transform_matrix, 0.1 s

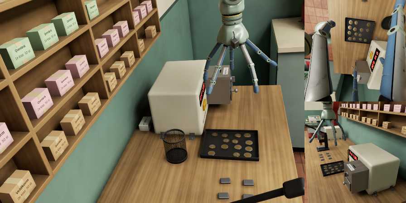R 568 148 255, 0 0 -100, 68 -74 0, 182, tips 0 -100 191, 137 -44 167, 59 81 192, -59 81 192, -137 -44 167. Camera 520 1064 717, 31 -82 -49, -95 -27 -16
matrix: 0.737 0.676 -0.005 0.568 0.676 -0.737 -0.003 0.148 -0.006 -0.001 -1.000 0.255; gripper: 0.182; thumb: 0.000 -0.100 0.191; index: 0.137 -0.044 0.167; middle: 0.059 0.081 0.192; ring: -0.059 0.081 0.192; little: -0.137 -0.044 0.167

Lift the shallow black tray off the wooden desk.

matrix: 0.910 0.416 0.003 0.576 0.416 -0.910 -0.004 0.158 0.001 0.005 -1.000 0.203; thumb: 0.000 -0.100 0.192; index: 0.139 -0.046 0.164; little: -0.139 -0.046 0.164
